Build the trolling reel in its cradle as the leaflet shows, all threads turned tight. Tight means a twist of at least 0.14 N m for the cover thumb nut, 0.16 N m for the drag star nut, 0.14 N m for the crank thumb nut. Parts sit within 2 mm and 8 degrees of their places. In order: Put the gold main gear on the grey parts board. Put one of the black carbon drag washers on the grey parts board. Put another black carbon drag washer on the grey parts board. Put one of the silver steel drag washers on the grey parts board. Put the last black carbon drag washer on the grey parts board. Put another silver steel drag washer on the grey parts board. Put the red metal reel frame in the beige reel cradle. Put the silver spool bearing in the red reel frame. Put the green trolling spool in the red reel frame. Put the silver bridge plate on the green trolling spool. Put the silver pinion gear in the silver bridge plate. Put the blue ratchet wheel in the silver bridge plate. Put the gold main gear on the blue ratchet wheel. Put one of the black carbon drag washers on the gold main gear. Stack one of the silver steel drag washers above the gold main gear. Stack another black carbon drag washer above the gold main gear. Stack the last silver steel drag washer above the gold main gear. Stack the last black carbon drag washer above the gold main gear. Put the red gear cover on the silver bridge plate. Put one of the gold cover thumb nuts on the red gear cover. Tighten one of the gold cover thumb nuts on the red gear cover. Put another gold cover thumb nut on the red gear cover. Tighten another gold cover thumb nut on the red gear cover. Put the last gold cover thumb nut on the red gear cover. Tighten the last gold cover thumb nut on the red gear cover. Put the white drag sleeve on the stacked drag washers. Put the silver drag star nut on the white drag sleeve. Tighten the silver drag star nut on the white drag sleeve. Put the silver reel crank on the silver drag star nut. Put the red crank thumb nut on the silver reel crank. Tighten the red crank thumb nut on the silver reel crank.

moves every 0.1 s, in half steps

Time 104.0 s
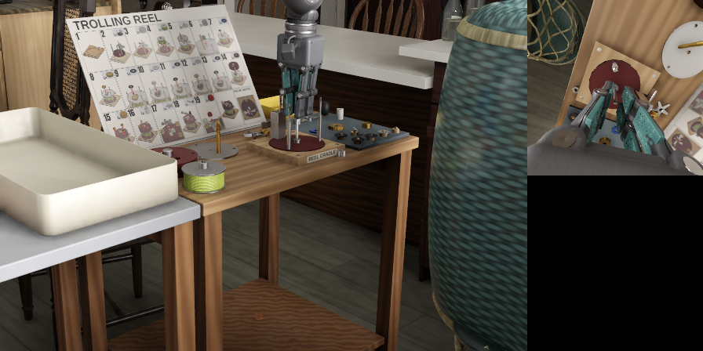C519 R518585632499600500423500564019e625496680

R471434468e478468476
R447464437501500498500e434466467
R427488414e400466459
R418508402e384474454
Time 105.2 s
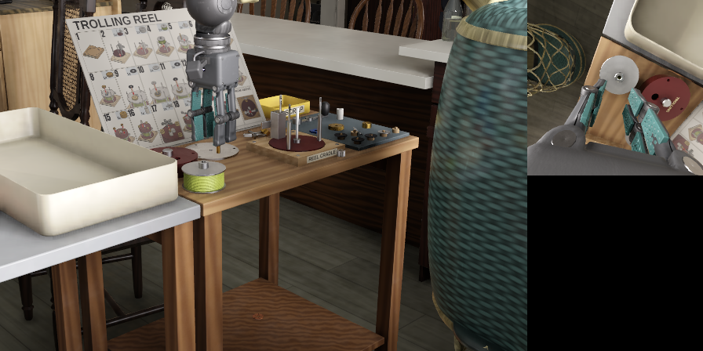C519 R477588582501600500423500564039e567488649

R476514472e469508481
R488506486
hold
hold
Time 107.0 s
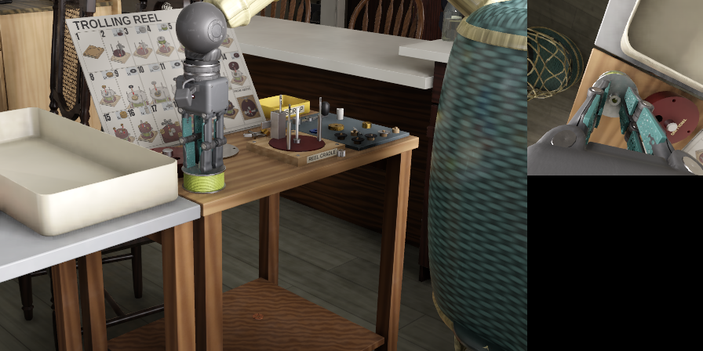C519 R473598578500600500423500564027e560493647

hold
R500500500
hold
hold
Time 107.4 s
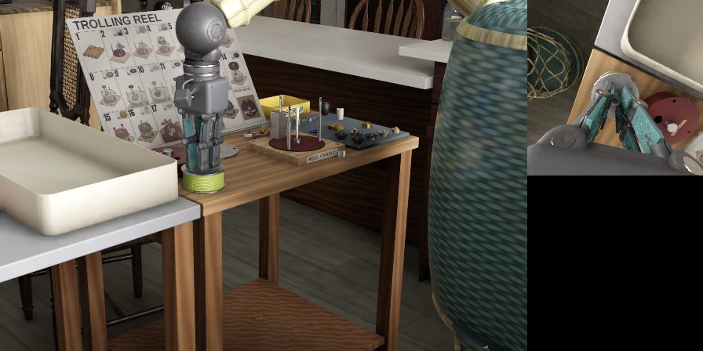C519 R473598578500600500423500564014e560493647

hold
R512478511
R522456527
R537436544e563474533
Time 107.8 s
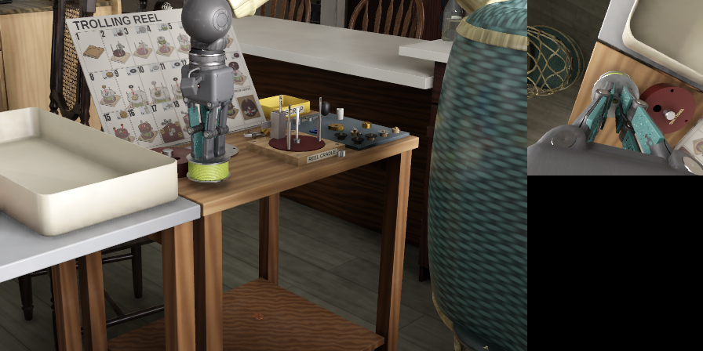C519 R476592582500600500423500564014e564490648

R548426556e578476542
R558424569e595476547
R566426578e604480549
R570432583e608486550
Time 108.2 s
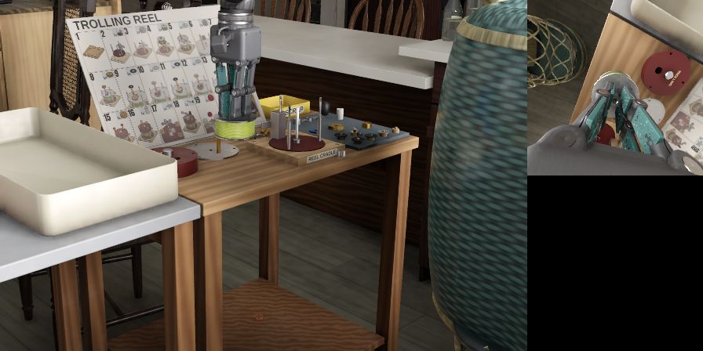C519 R489577597499600500423500564014e584485658

R572438587e610492547
R575448590e613500546
R578456592e613508546
R580470596e613516543
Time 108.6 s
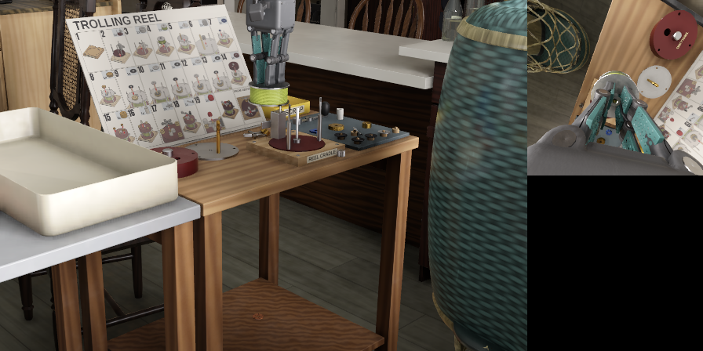C519 R505566617499600500423500564014e608485669

R578482595e610524541
R566504578e587528534
R548524559e559528528
R526534532
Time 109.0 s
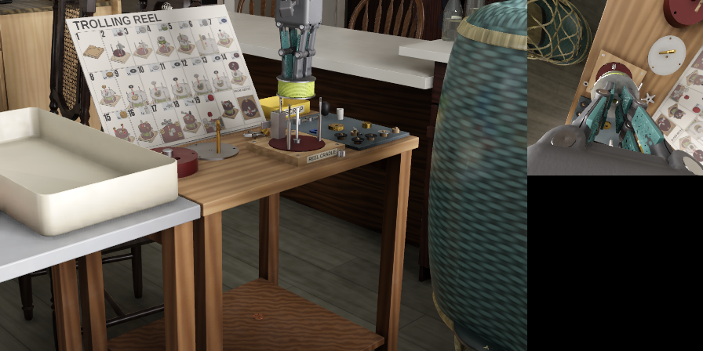C519 R518569632500600500423500564014e627491676

R509530512
R500518500
hold
hold
hold
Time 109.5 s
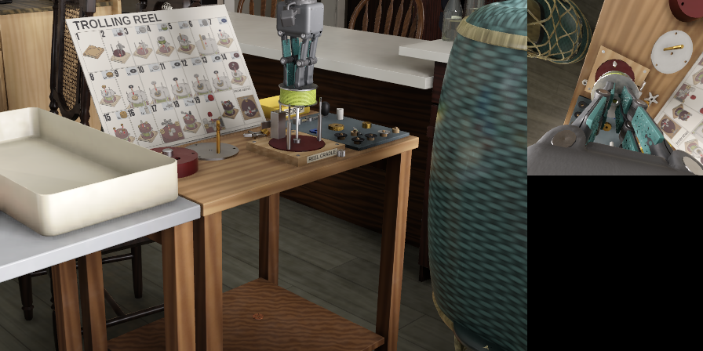C519 R518572633500600500423500564014e628493677

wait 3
R500500500
R503502500
R503504500
R500506500
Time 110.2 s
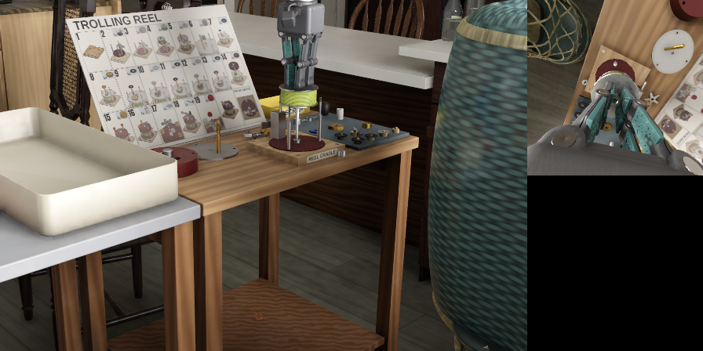C519 R519573633500600500423500564014e628493678

R498508499
R500508500
R501508498
R501508498
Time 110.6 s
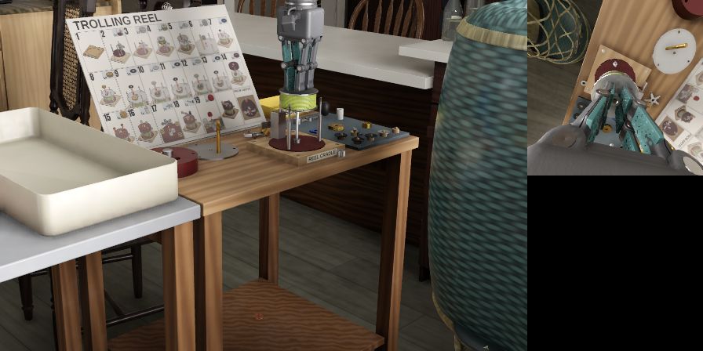C519 R519575633500600500423500564014e628493678

R500506500
R500502500
hold
hold
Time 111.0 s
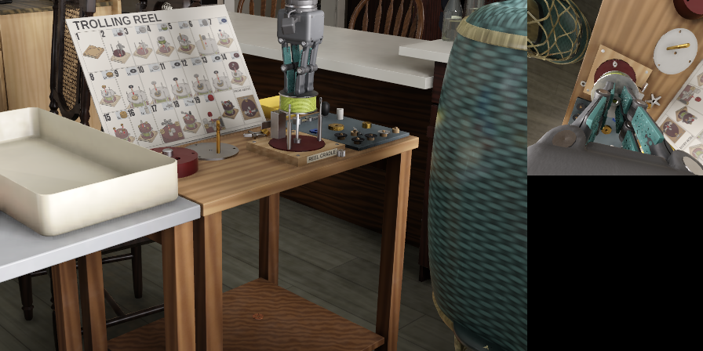C519 R518576633500600500423500564014e627494678

R500512500
R500526500e494514508
R500542500e490520513
R500550500
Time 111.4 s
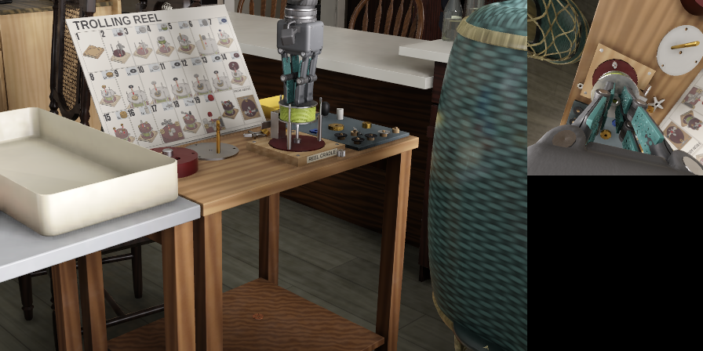C519 R518582633500600500423500564014e626496679

R501548498
R501538498
R500526500
R500518500
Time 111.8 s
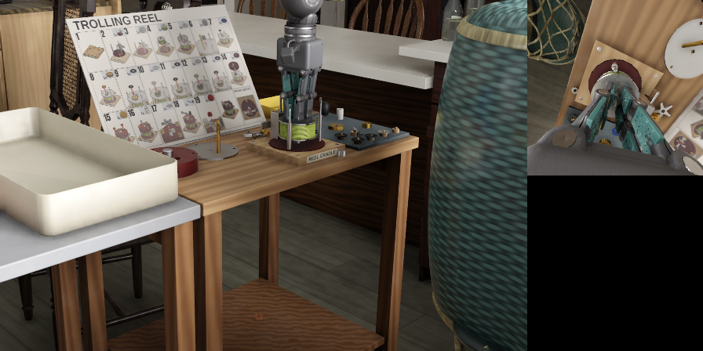C519 R518590633500600500423500564014e624498681

R500510500
R500506500
hold
hold
R500498500
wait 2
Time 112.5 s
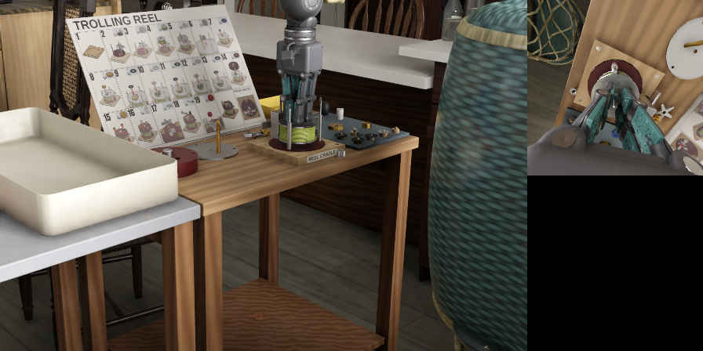C519 R518591633500600500423500564014e623499681

hold
R500500500500500500510
R500500500500500500508
hold
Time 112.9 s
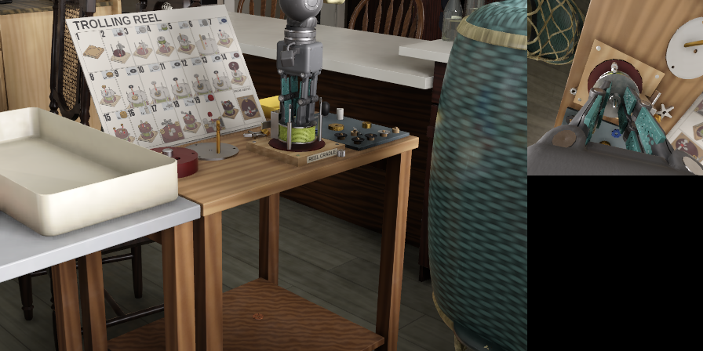C519 R518591633500600500423500564022e623499681

hold
hold
hold
R500486497
R500472497
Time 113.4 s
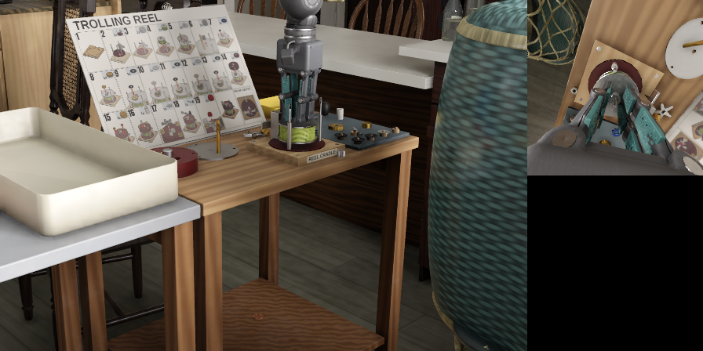C519 R518589633500600500423500564022e623498681

R501458498
R498450499500500500518e513486493
R487446497e502486491
R472452494
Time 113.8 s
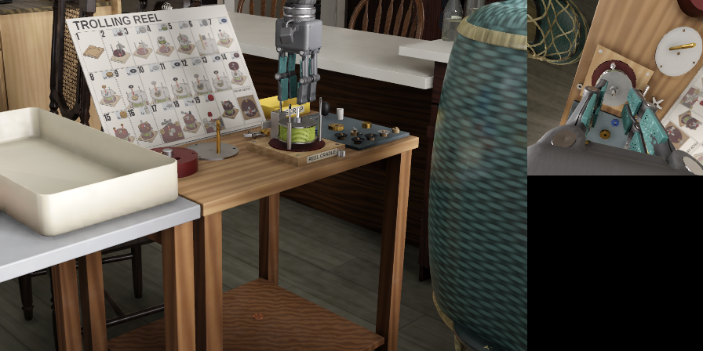C519 R517579632500600500423500564040e625495679

R443470486
R413490482
R400510479e400498479
R400522479e399508481
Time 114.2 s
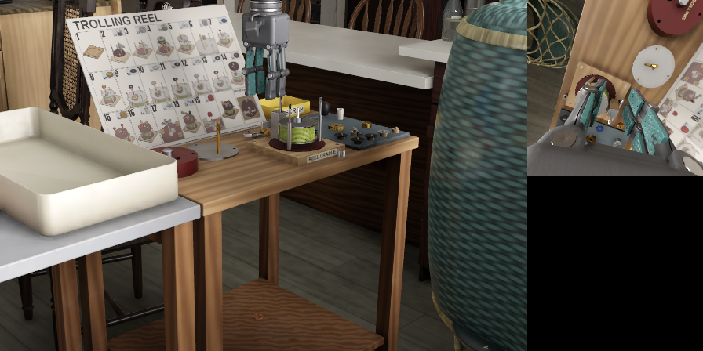C519 R499578628501600500423501564040e610492674

R405530480e403512479
R407534480e407516477
R419534481e420518479
R435530486e438516483
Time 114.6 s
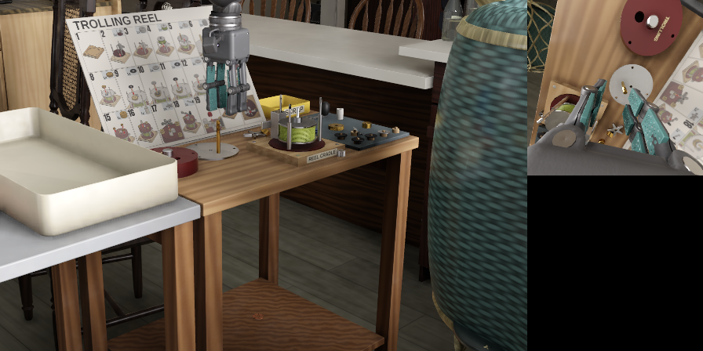C519 R481585624501600500423501564040e590495669

R456520492e457512487
R472514494e473508492
R487506497e490504497
Re498502499
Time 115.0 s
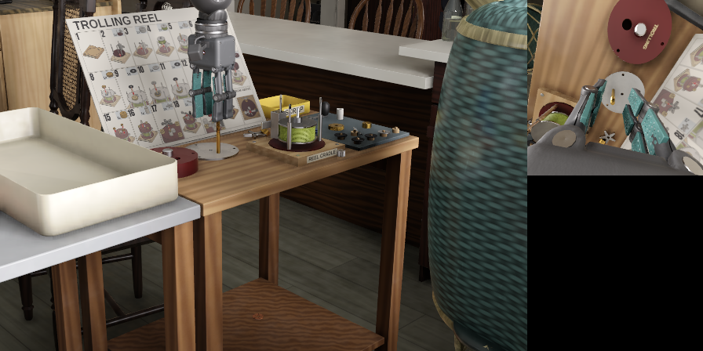C519 R475587623500600500423501564040e583497667

hold
hold
hold
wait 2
R500516500502502501480
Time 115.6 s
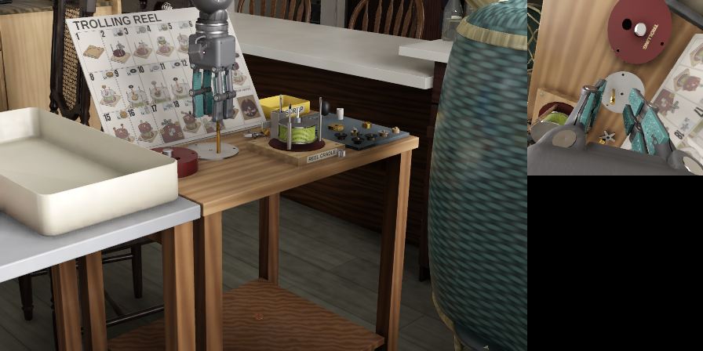C519 R475587624500600500423500564040e583497667

R498534499
R498542499500502500500
R499538502e490520507
R500526500e494516508
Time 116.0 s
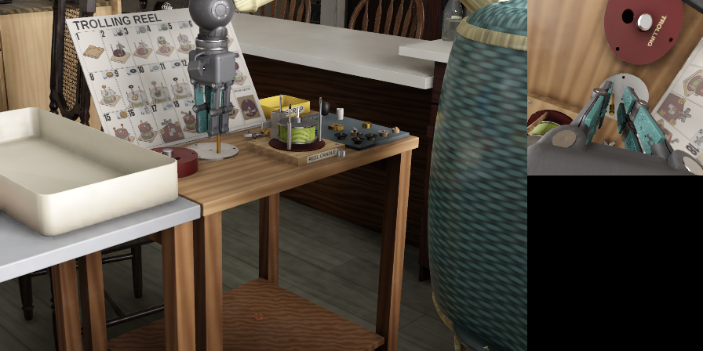C519 R475596624500600500424500565020e581500668

R500514500
hold
R501502498
R500500500500500500480
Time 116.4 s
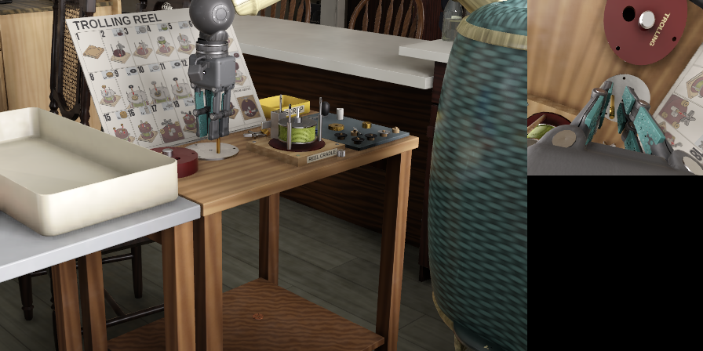C519 R475597623500600500424500565019e580501668

R500500500
hold
hold
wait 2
R506478499
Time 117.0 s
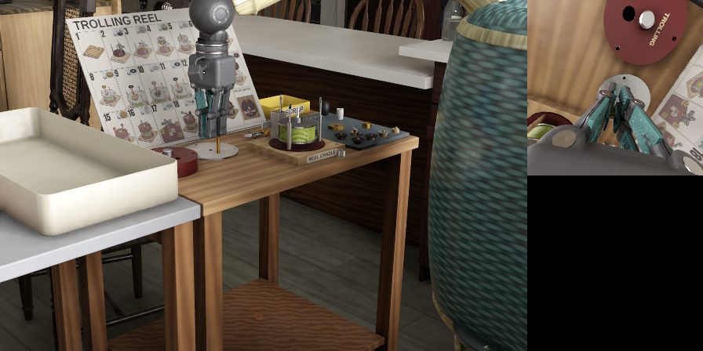C519 R475597624500600500424500565007e580501668

R513452500
R523426500e536470499
R534416498e547468501
R549412502e562462502
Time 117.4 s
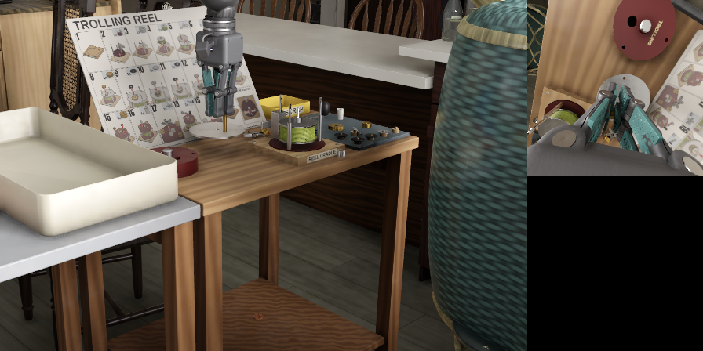C519 R480583624499600500424499565007e588495668

R564412501500498500500e572464505
R579422502500496500500e583468510
R592438502e590476514
R600460504500498497500e597486518
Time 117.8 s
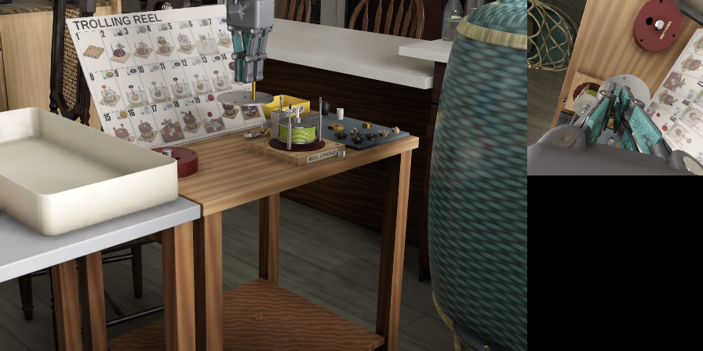C519 R496567624499600500423499564007e606488670

R606478503500496497500e598498520
R596496503e587504518
R579508502e569508518
R554512501500498497500
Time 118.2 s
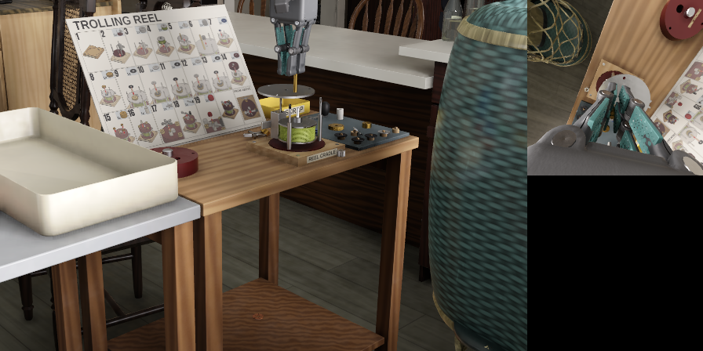C519 R516565625499600500422499562007e624488674

R533510500
R516506499
hold
hold
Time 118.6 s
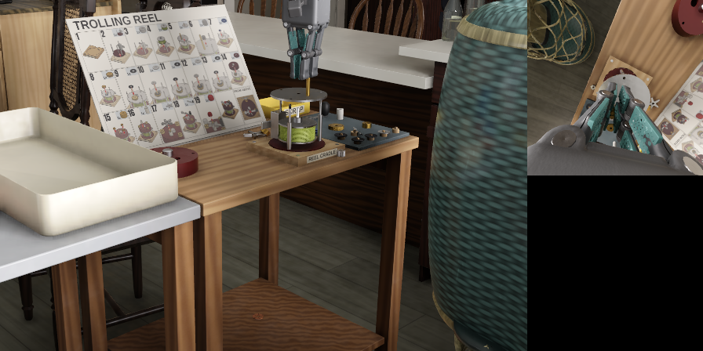C519 R520567625500600500421500562007e628489675

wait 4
R500500500502500501500
R500502500502502501500
R498504499
R498506499
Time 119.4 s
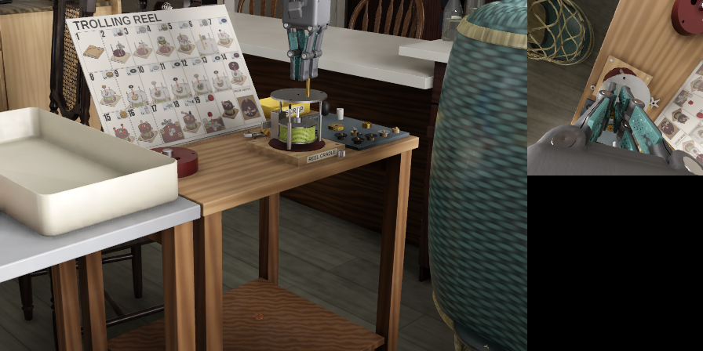C519 R520567625500600500422500562007e628489675

R500508497
R501508498
R500508500
R500508500
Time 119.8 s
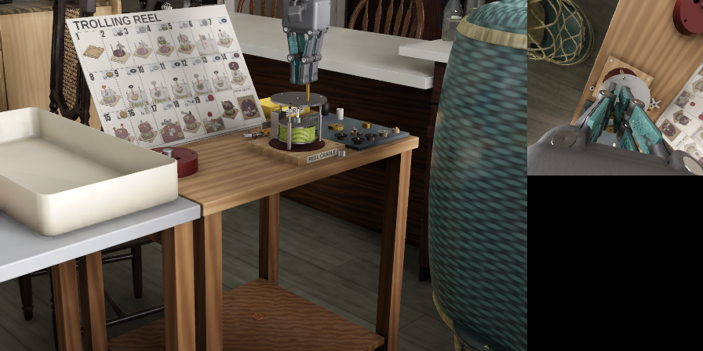C519 R520569625500600500422500562007e627489675

R498506499
hold
hold
hold
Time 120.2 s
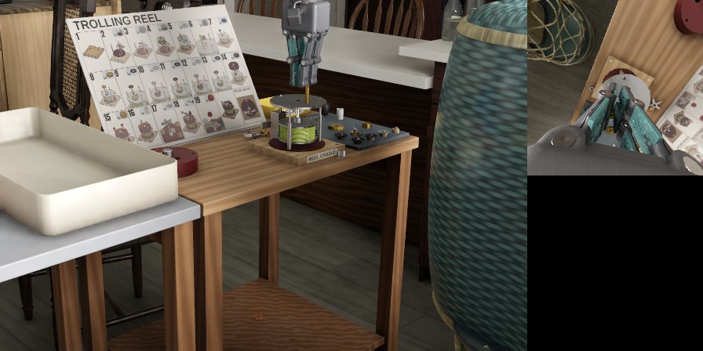C519 R520570625500600500422500562007e627490675

R500518500
R500536500e493516510
R500538500
R500526500
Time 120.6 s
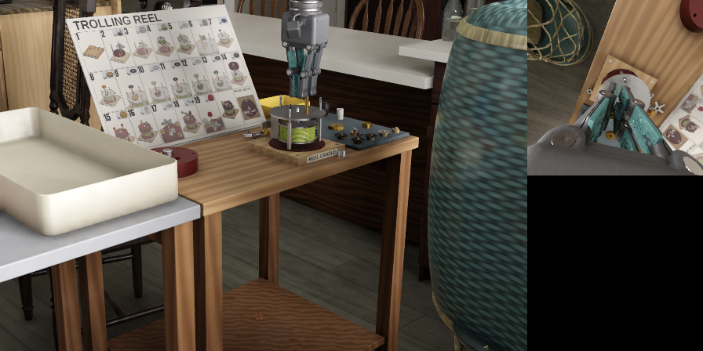C519 R520577625500600500422500562007e626492677

R501514498
R501508498
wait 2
R500500500500500500500
hold
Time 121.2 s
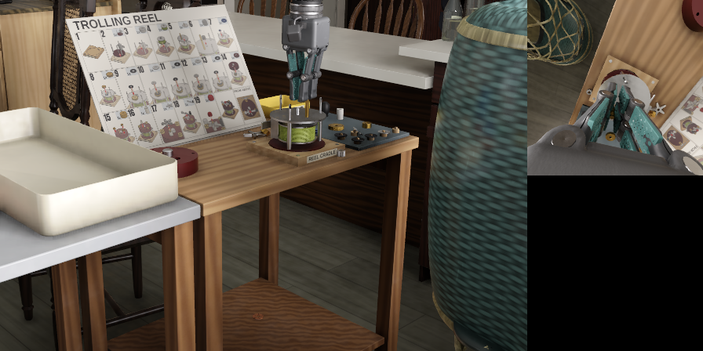C519 R520578625500600501422499562007e625492677

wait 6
R500500500500500500510
R500500500500500500507
hold
hold
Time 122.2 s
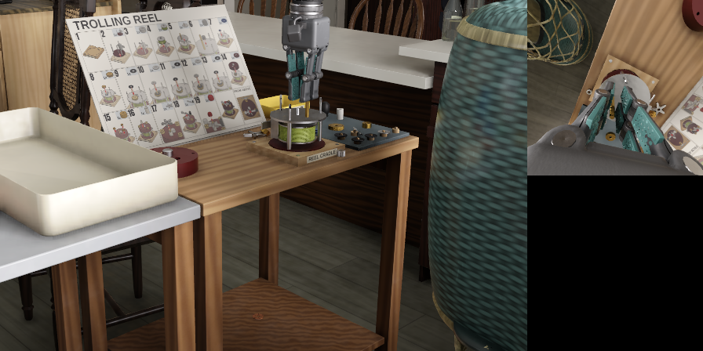C519 R520578625500600501422499562014e625492677

hold
hold
R498488499
R500476497
R500460497
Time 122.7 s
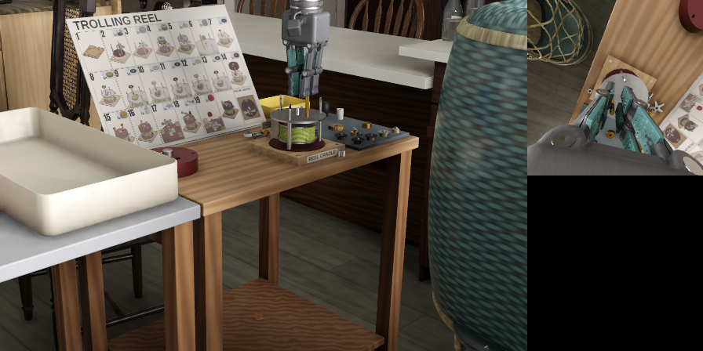C519 R520574625500600501422499562014e626491676

R501452498498504499526
R508454499500518500500e520484490
R520466497500538500500
R528480496500558500500
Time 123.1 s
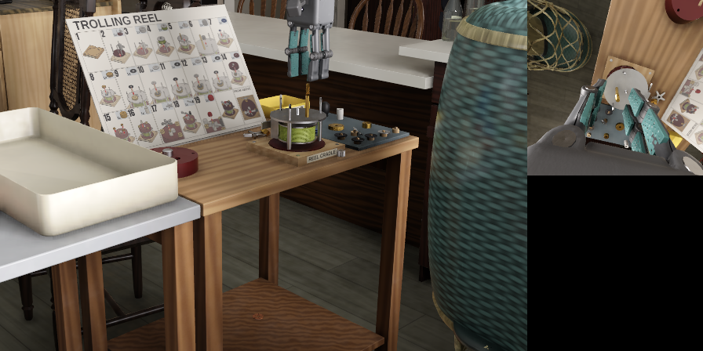C519 R523566625500600500435499576040e630487674

R534490495500572500500e538468476
R536500495500578500500e540472478
R539510495499580502500e538472476
R538522496499580502500e534472475
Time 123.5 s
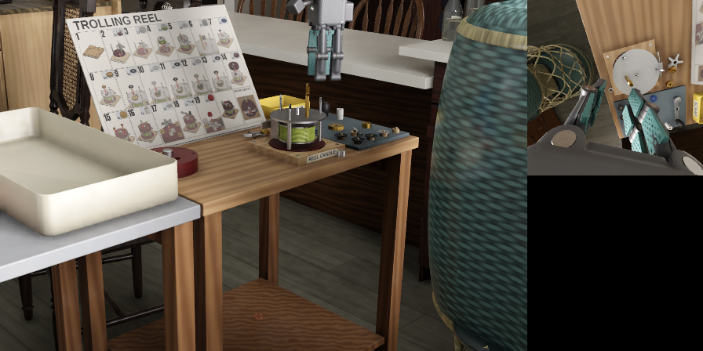C519 R531567624499600500488499599040e639481669

R538532494498580499500e528474476
R538548494498580499500e520476477
R538562496500580500500e513476477
R535582497500576500500e497480480
